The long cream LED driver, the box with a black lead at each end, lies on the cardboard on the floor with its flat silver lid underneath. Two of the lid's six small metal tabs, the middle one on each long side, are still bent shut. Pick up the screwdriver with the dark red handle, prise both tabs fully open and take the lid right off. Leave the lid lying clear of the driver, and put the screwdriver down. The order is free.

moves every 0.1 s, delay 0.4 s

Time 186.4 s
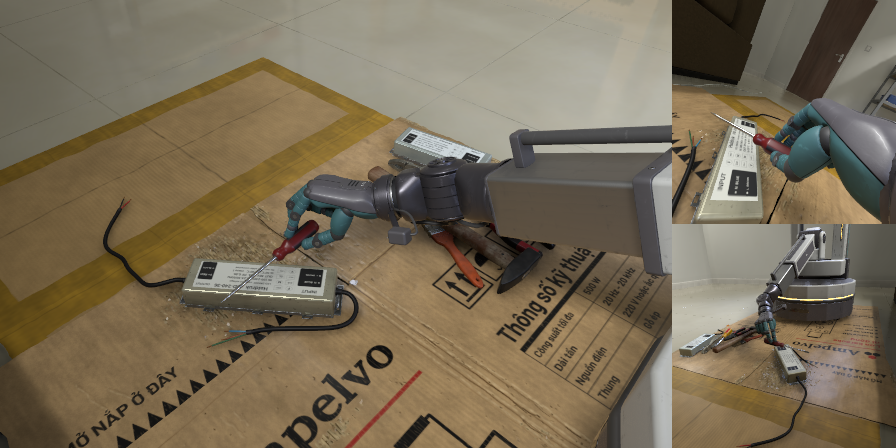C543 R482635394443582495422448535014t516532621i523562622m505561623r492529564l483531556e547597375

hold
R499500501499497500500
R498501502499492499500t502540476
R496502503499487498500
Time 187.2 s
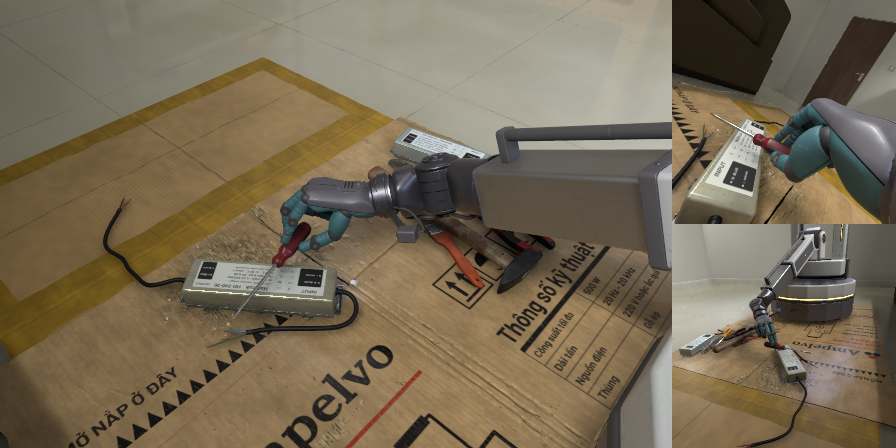C543 R481637394443581488418446519014t515532621i523561622m505562623r492529564l483531556e545600383

R495503502497484497500
R496504502498488498500t510539477i496487495m498471483
R497506501499491499500
R498508500
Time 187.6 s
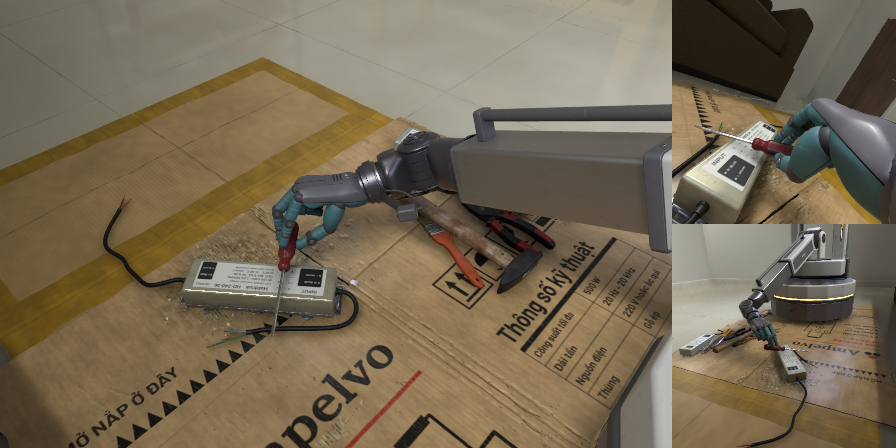C543 R479638395451583472414449499014t510533621i524559622m506564623r492529564l483531556e539600397

R499509500t510539477i497485494m499472483
R500506500
Ri497482494
hold
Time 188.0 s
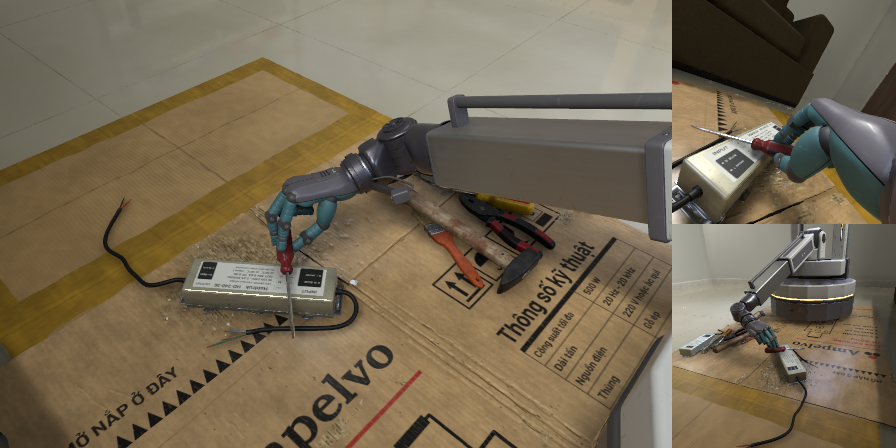C543 R478640395459583463414451486014t511533621i523560622m505564623r492529564l483531556e535603403

hold
R501504498500501504500t506537478i497479492
R502504497499502508500
R503504496499503512500
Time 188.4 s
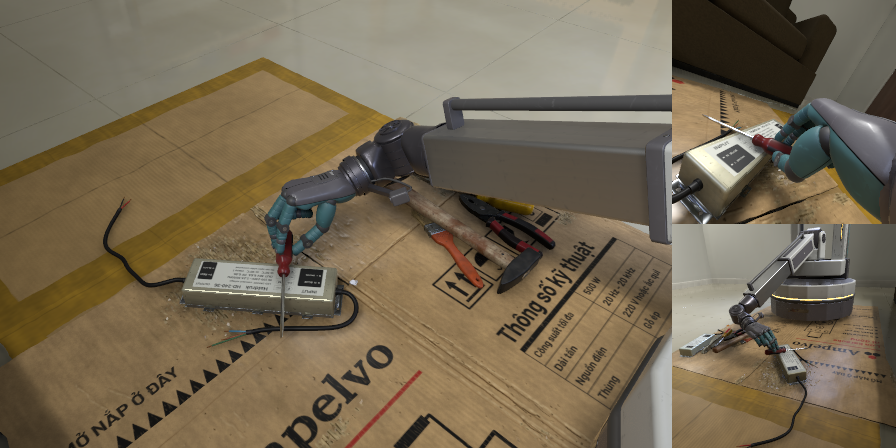C543 R478641395458583462414451486014t515534621i523562622m505563623r492529564l483531556e535603404

R504504495499503514500
R504503496499503513500
R503503497499502509500
R501502498499501505500
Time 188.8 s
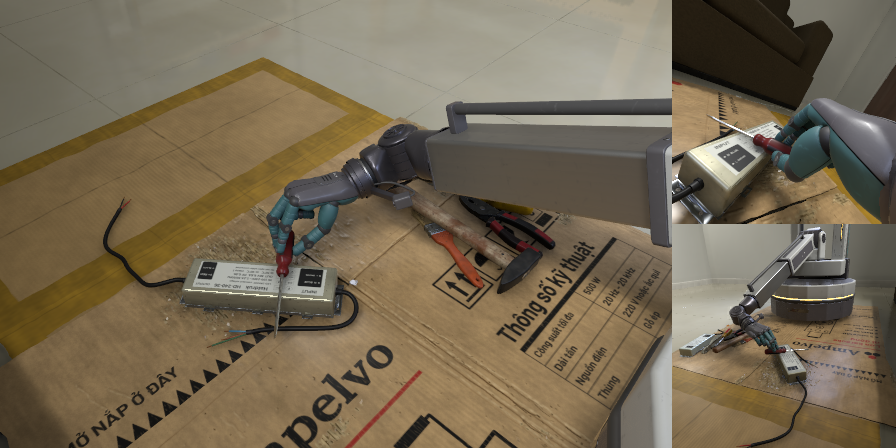C543 R478641395452579462418444487014t515534621i522562622m505563623r492529564l483531556e538607402

hold
hold
hold
Rt501521491i500489497m500486493
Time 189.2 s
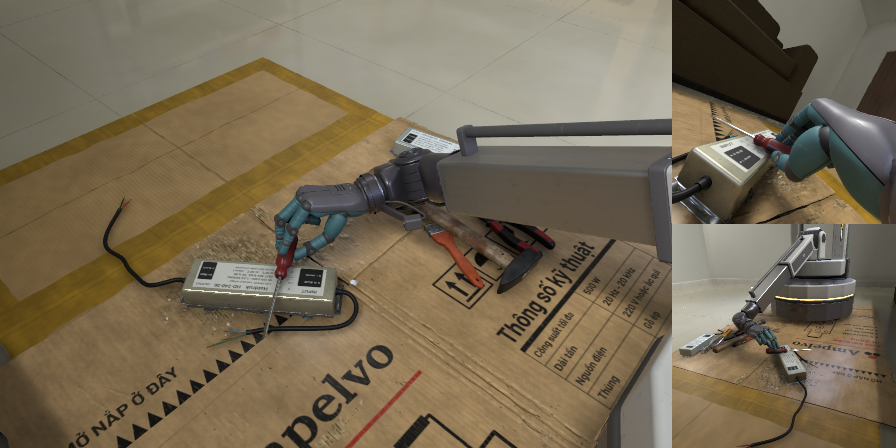C543 R479641394439570463427432491014t515533621i521562622m505562623r492529564l483531556e541614400

Rt499500500i500499500m500501500r500500501
Rt500499500i500501500r500501500
Rr500500499
Rt501500500i499500500m500500499r500500499
Rt500499500i499501500
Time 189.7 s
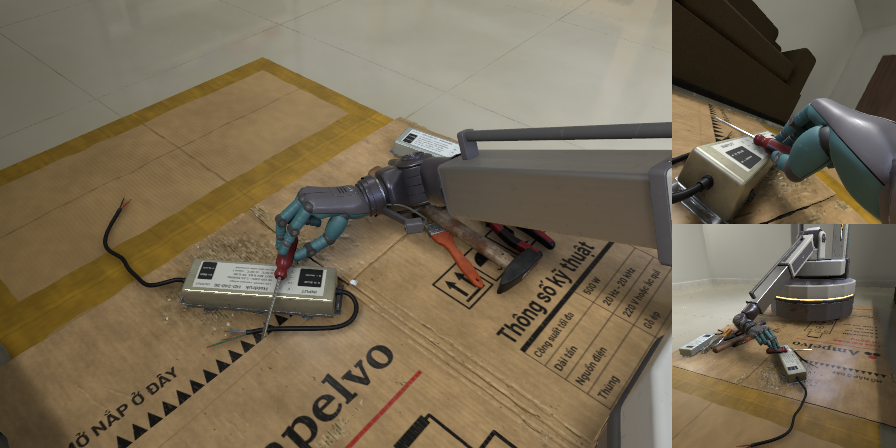C543 R479641394438569463428431491015t515533621i522562622m505563623r492529564l483531556e541614400

Rt500495500i499505500m500504500r500500501l500500501
Rt500490500i501510500m501509500r499500503l500500505
Rt500488500i502514500m501512500r499499506l500499507
Rt500490500i502512500m501511500r499501509l500501507
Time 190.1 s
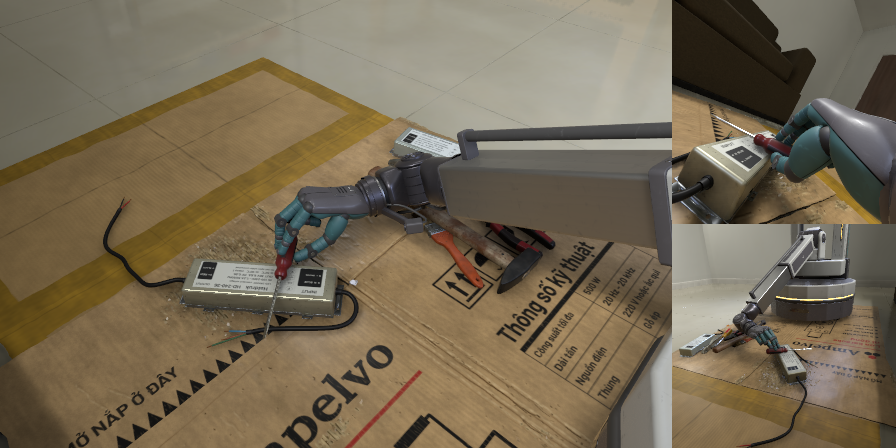C543 R479641394438569463428431491019t515531621i522565623m505565623r493529564l483531556e541614400

Ri501506500m501505500l500501505
Ri501501500r500502506l500501503
Rt500499501i501498500r500502504l500501506
Rr500501503l500501506
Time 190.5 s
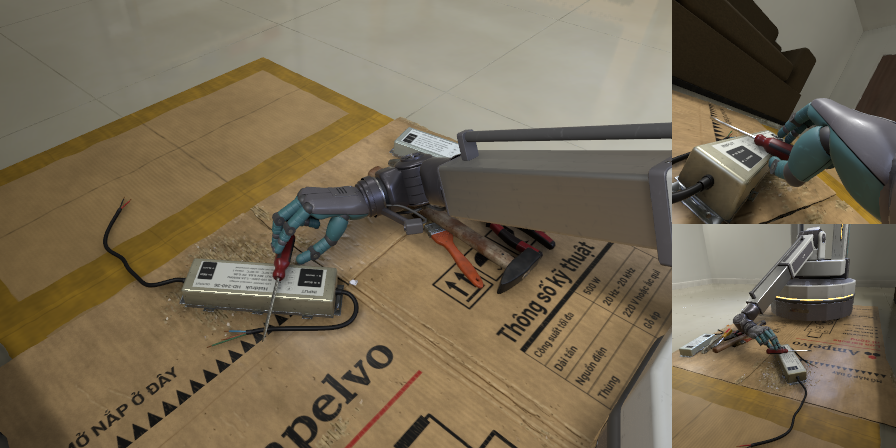C543 R479642393438569463428431491040t515521621i522576623m506575623r492529569l483530561e541614400

hold
hold
R500491500
R500482500500501499500
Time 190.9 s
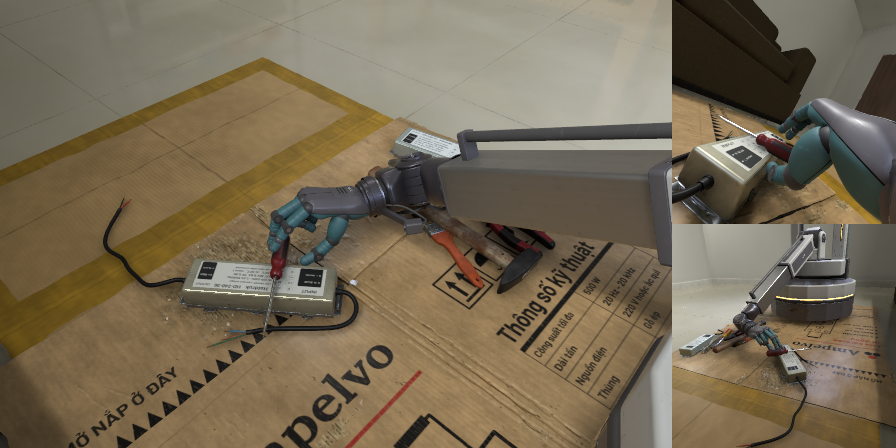C543 R479642394438569463428431491047t515517622i524579623m507578623r492531577l482531567e541614400

R500480501502504497500
R499485501505507495500
R498494502507510492500
R497502503508513490500
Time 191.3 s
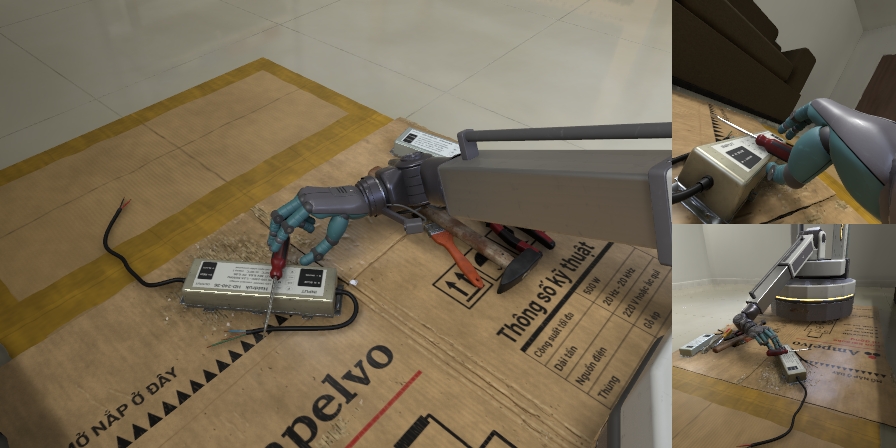C543 R479639394438570463428431491047t515517622i524578623m507578623r492531578l482532570e542611400

R497506503509514489500
R498507502510513489500
R498507503509513490500
R498506502508512491500
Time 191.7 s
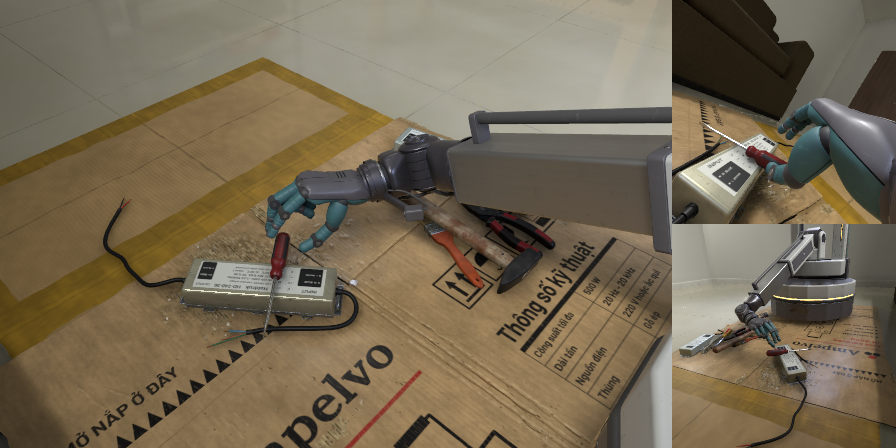C543 R479635395441577475421439495047t515517622i524578623m507578623r492531578l482532570e542601393

R498504502506509493500
R499502501504506495500
R499501501503503498500
hold
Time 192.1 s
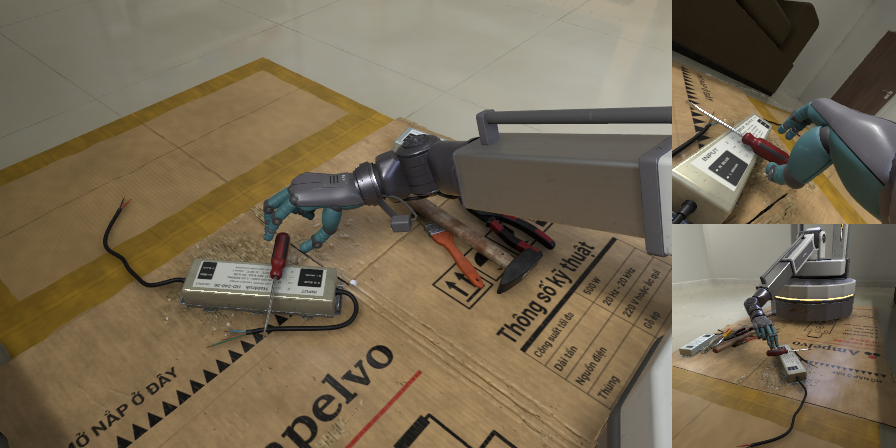C543 R478638397451587496413451504047t515517622i524578623m507578623r492531578l482532570e541596383

hold
hold
hold
hold
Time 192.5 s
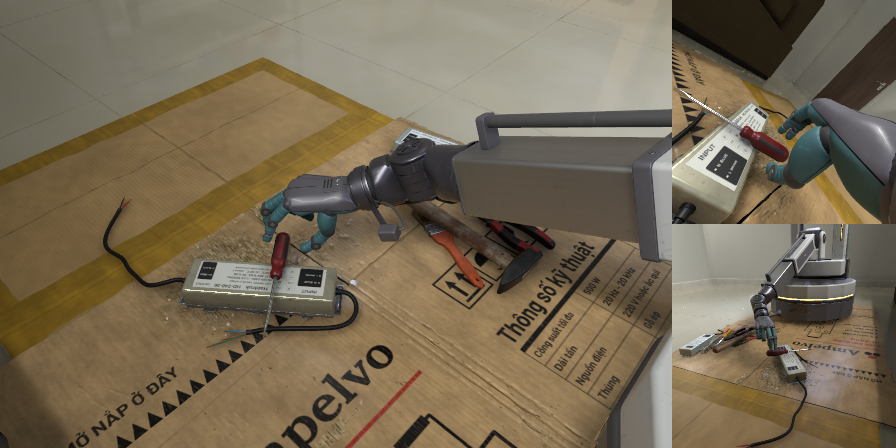C543 R478639398456590504410456508047t515517622i524578623m507578623r492531578l482532570e539595380

Rt515506501i500510499m500505501r500500501
Rt541527494i502530494m500520501r498505515l499502505
Rt552549479i502545484m499542496r494545539l492520526
Rt538565462i502548474m498556483r492585530l482556530
Rt502566455m498546479r493596503l478576511
Rt484545468l485568487
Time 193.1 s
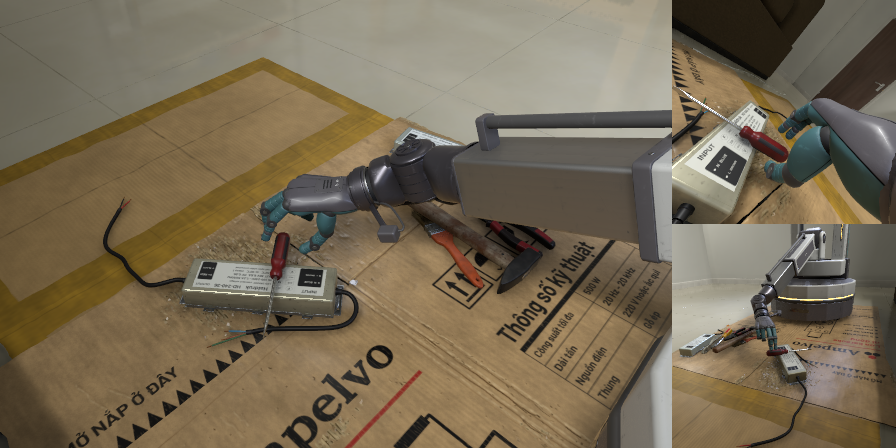C543 R478639398456590504411456508049t532523623i524589622m507584624r491532582l482532571e539595380

Rt485521485i500506493m499513488l491532486
Rt494505497i500497502m500504496r500511490l497510492
Rt502498502i499480513m500489508r501498501
Rt503496503i498466516m500466516r502479511l503490506
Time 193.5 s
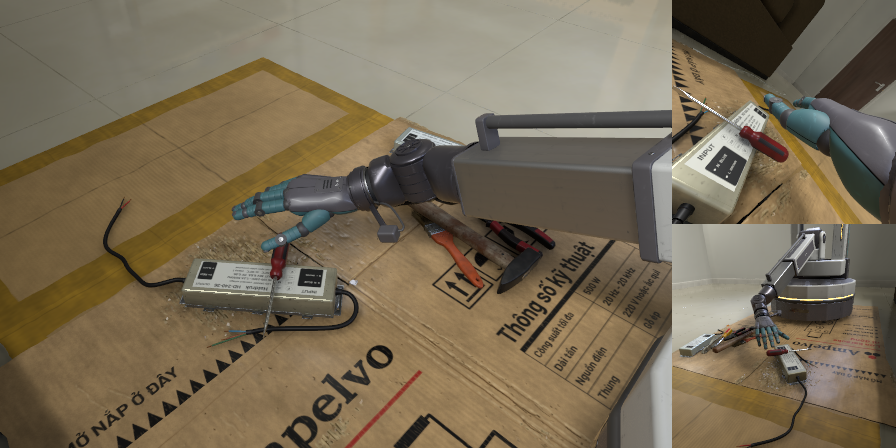C543 R478639398456590504411456508026t564598577i526636597m505641605r483628606l461605594e539595380

Rt501496504i498462510m500455513r503461514l507475511
Rt504495504i498472503m500464507r502462509l508468509
Rt505496503r502471501l506473503
Ri499492499m500489499l503484499
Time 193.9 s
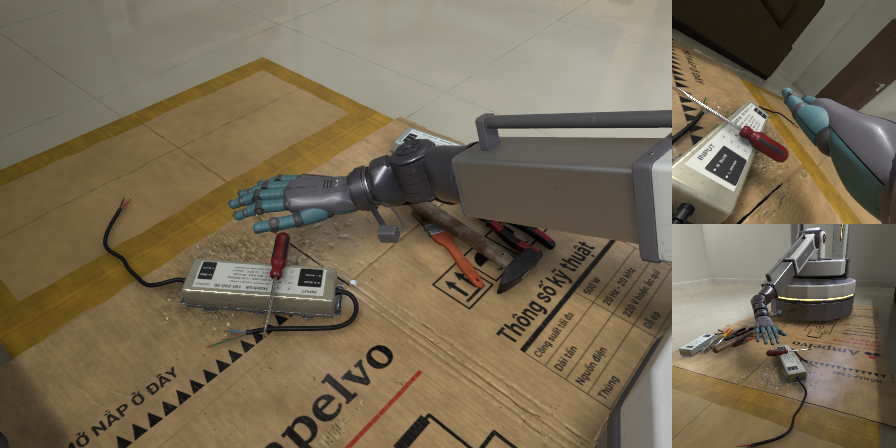C543 R478639398456590504411456508010t559601576i525619608m504633611r483630603l458613588e539595380

hold
R500502500
R500508500498500500500r500499500
R499514499
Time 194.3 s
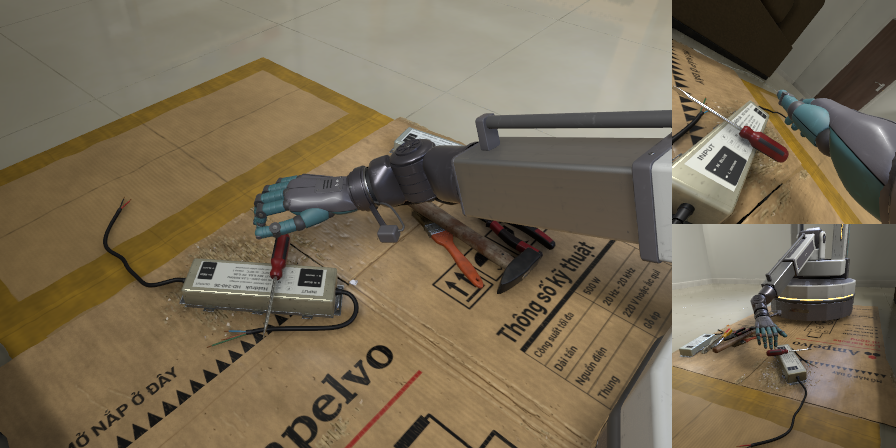C543 R478639398456590504411456508000t564596580i523591610m505596617r486589611l466579597e539595380

R498518499497500501500
R498520499497500501500
R499519500497500501500
R500518500
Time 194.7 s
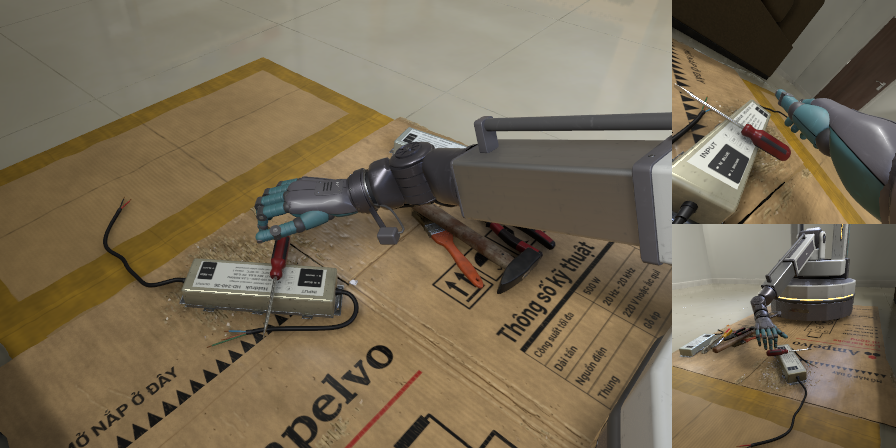C543 R478642397456590503411456509000t564596580i523589610m505592616r486587611l467577596e539598380

R500515500499500500500
R501512500
R501510500
R502509500
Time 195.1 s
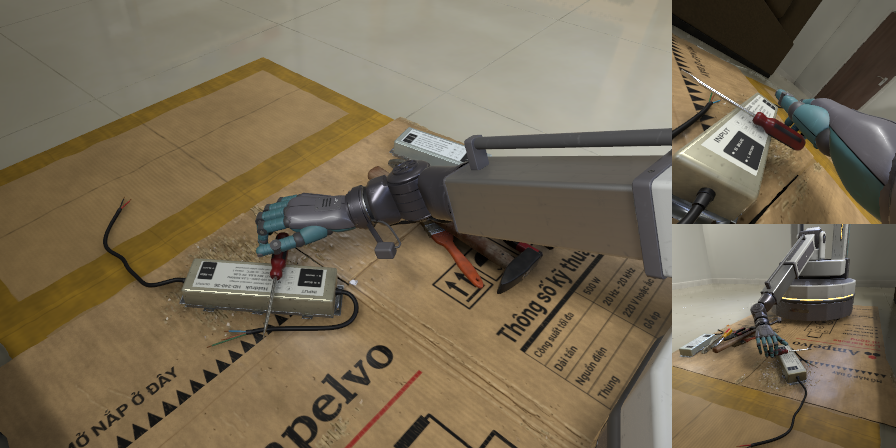C543 R477650397455589500411455510000t564596580i523589610m505592616r486587611l467576596e539605382

R501506500
hold
hold
Ri500494499m500494499r500494499l501495499
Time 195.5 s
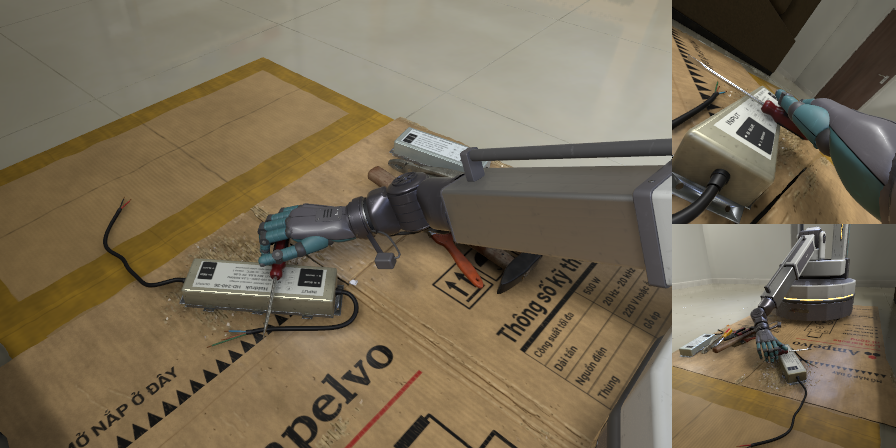C543 R477654397455589499411455511000t564596580i523589610m505592616r486587611l467576596e539609382

Ri499484497m500484497r501484497l502487497
Rm500484497r501484497l502487497
Ri499485496m500484495r501484496l502488496
Ri501505501m500485494r501486494l502488495
Ri500499500m500494498r500495498l501496498
Ri500497499m500497499r500498499l500498499
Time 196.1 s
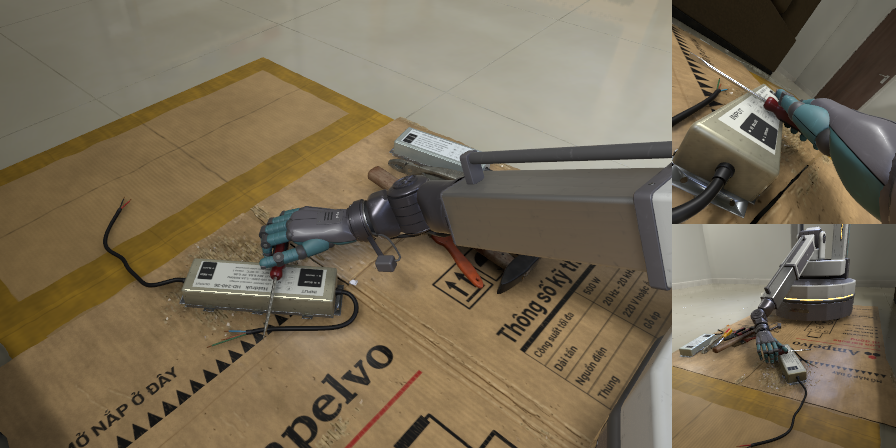C543 R477655397455589499411455511000t564596580i523579608m505582614r487577609l468568595e539610382

Ri500496499m500497499r500498499l500498499
Ri500496499m500497498l500498499
Ri500497499
Rm500498499r500498499l500499499
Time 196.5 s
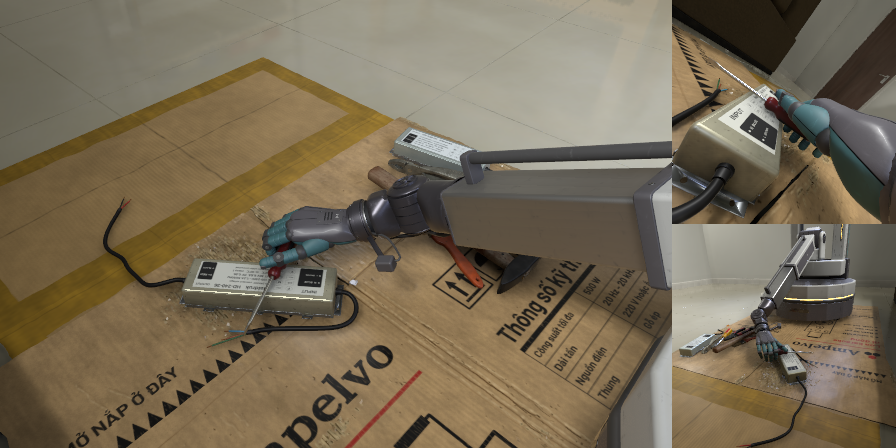C543 R477655397455589499411455511000t564596580i523575608m505568610r488563605l470557590e539610382

hold
hold
Ri500497499m500498499r500498499l500499499
hold
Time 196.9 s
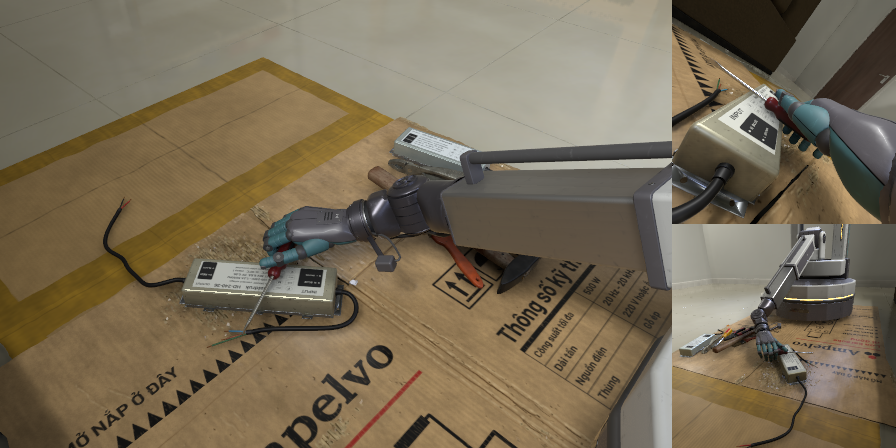C543 R477655397455589499411455511000t564596580i522570606m505565608r488561603l470555590e539610382

Ri500499500r500499500
Ri500499500r500499499
Rm500499499
Ri500499499
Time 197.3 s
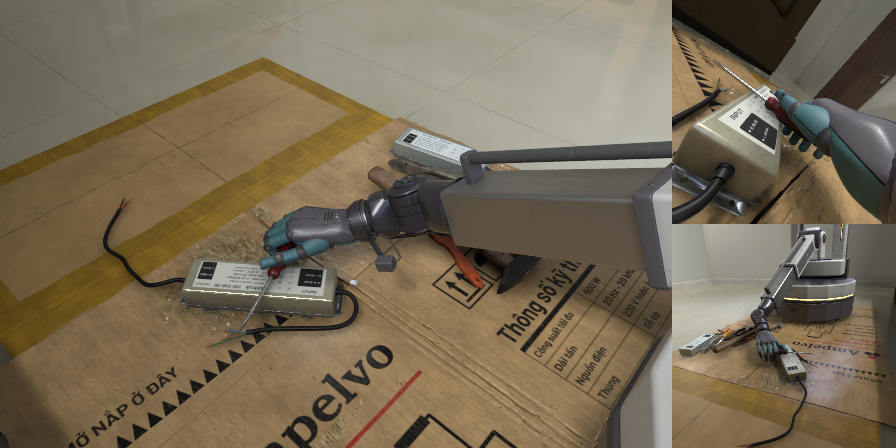C543 R477655397455589499411455511000t565596580i522568605m505563607r488559602l470554588e539610382

Ri500499499
Ri500497498m500498498r500498499l500499499
R498500500
R497500500t499500500i500499499m500499499r500499499
R497499500i500499499m500499499r500499499
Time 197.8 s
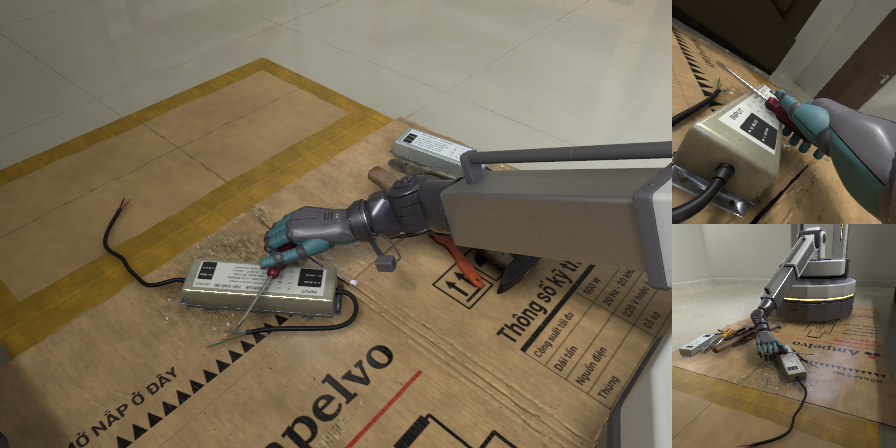C543 R477655397455589499411455511000t565596580i522566605m505562606r488558601l471554588e539610382

R497499500i500497498m500498498r500498499l500499499
R497499500t497501499r500498498
R497500500t496502499i500497498m500498498r500498498l500499499
R497500501t495502499i500497498m500498498r500498498l500499499
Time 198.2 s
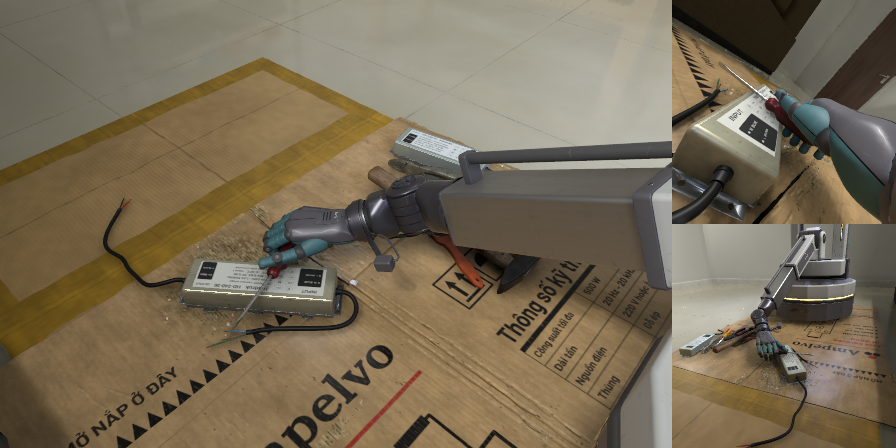C543 R477655397455589499411455511000t564596580i522564603m505560605r488556600l471553587e538610382

Rt494502499i500497498m500497498r501498498l500499499
R499499500t495502499i500497498m500497498r501498498l500499499
Rt496502499m500498498
Ri500498498m500498498r500498498
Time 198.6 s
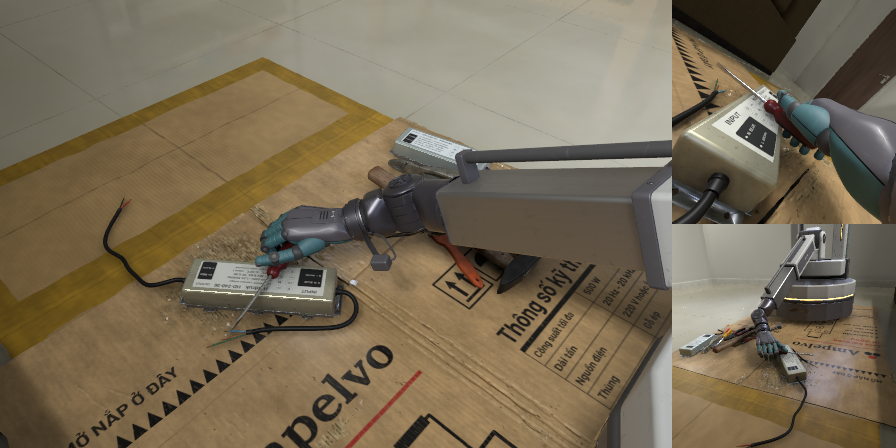C543 R475655397455589499411455511000t561597579i522561601m505558602r488554598l471552586e537609382

Rm500498498l500499499
Ri499498498m500498498
Rm500498498r500498498
Ri500498498m500498498
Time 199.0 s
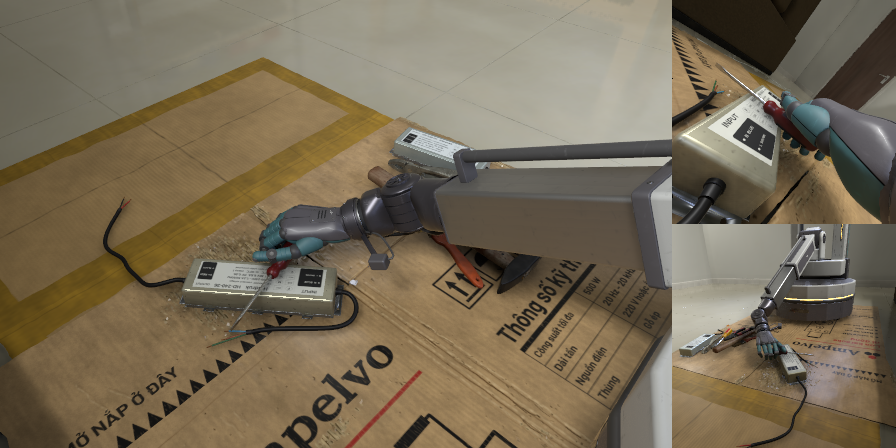C543 R475654397455589499411455511000t554600578i522557598m505554599r489551596l471551585e537609382

R501500500500503500500i500498498m500498498l500499499
R502501500500506500500m500498498r500499498
R503501499500509500500i500498498r500499499
R503501499501510500500m500499498r500499499
R503501499501511499500t509496502i500498499m500501502r500500501l501496498
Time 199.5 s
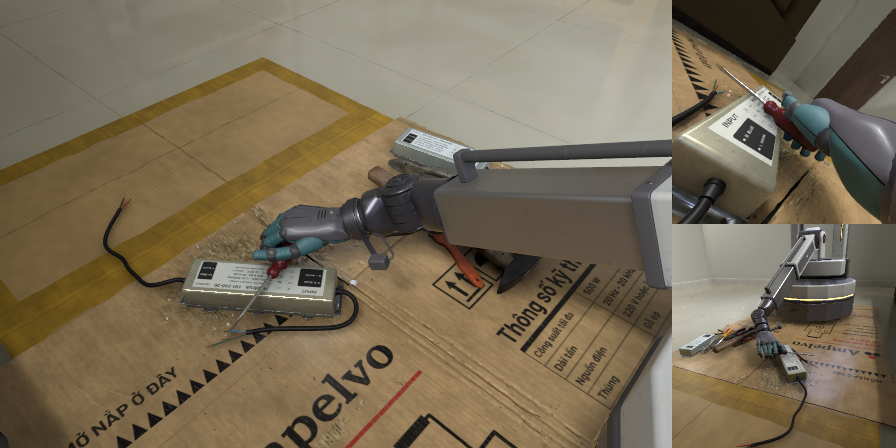C543 R475654397455589500411455511000t554600578i522555596m505552597r489549593l471550584e537609382

R503501500501511499500t507497501r500501501
R503501500501510500500t507497501
R502502499501508500500t507496501m500501501l500499500
Rt507496502
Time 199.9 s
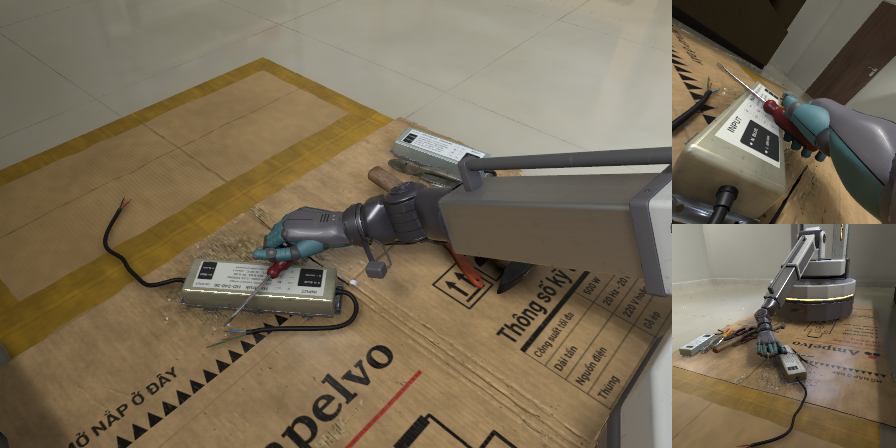C543 R476655397456589506413455522000t554600578i522553594m505550595r489547592l471550583e538609375

Rt507496502
Rt505496502
Rt503497502
Rt503496502
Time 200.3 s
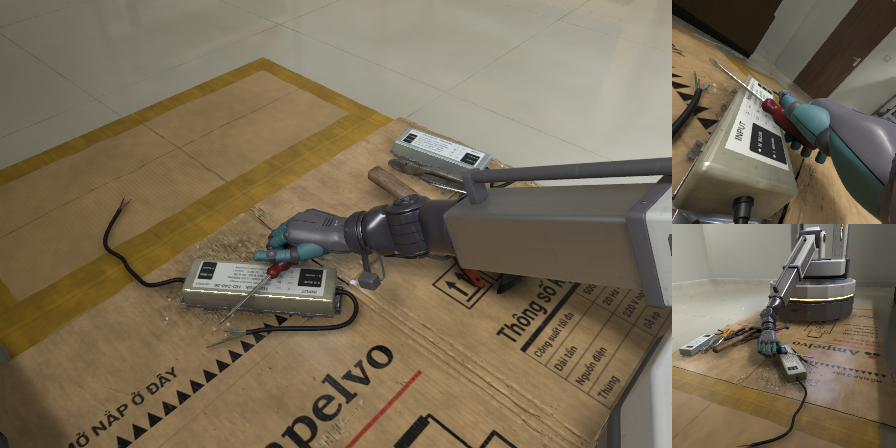C543 R477655397457590512417456533000t562597579i522552594m505552598r489548593l472546582e538609370

Rt503497502
R500502500500500500500t502498501
R500503500498502502500t500499501
R499504499496503503500t498500501
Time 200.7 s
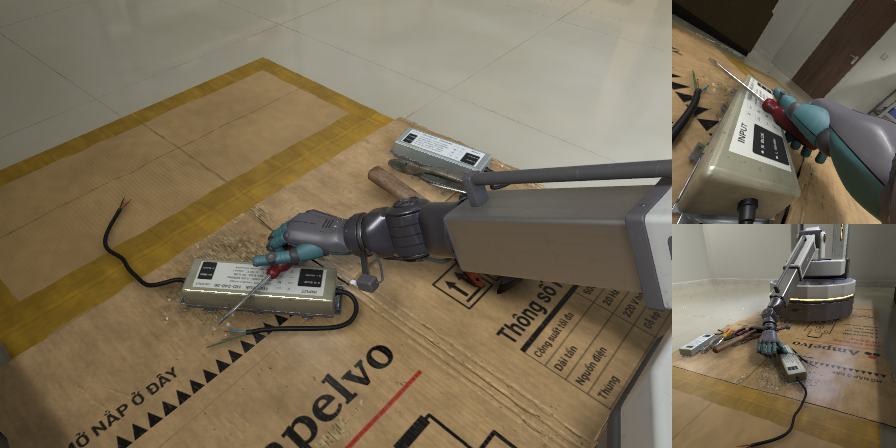C543 R477655397457590512417456533000t568594580i522552594m505552598r489549593l472546582e538609370

R498504498495503504500t498500501
R497504498495503505500t497500501
R498505498495503505500t495501501
R498504498496503504500t495502500
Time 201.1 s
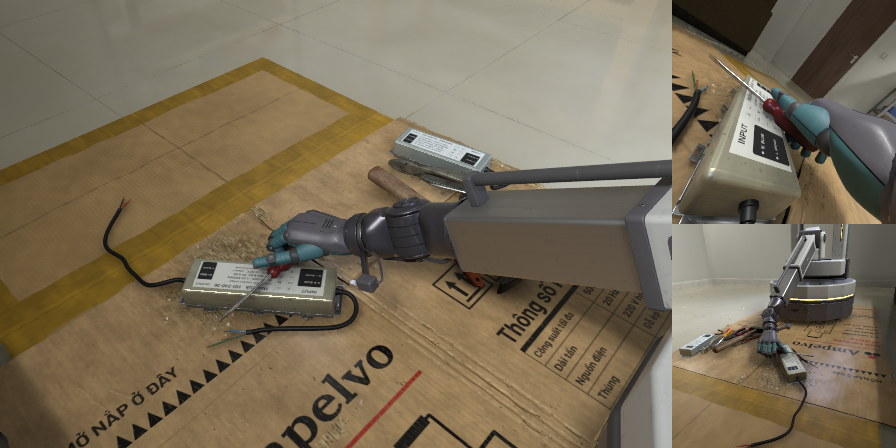C543 R477655397456589511418455536000t570593580i522552594m505552598r489549593l472546582e538610370

R499504499
R499503500499501501500t497501501
Rt497501501
hold
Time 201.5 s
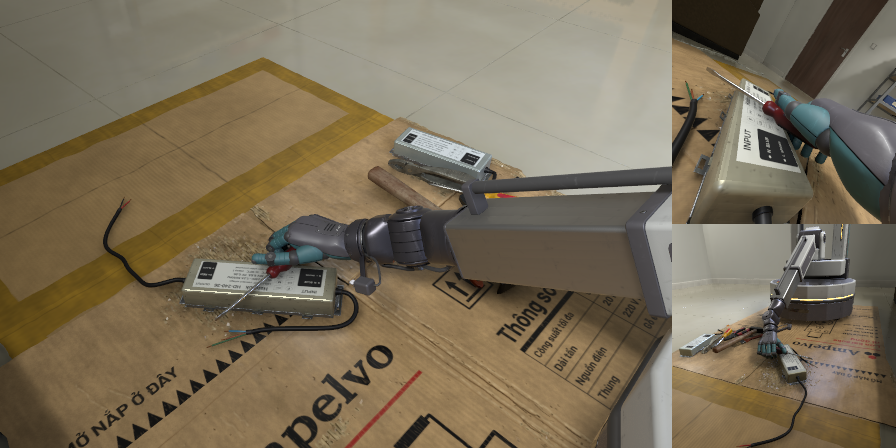C543 R476656396451587506423453543000t565595580i522552594m505552598r489549593l472546582e538612369

Rt499500501
hold
Rt500499502
R499503501501497500500t501499502
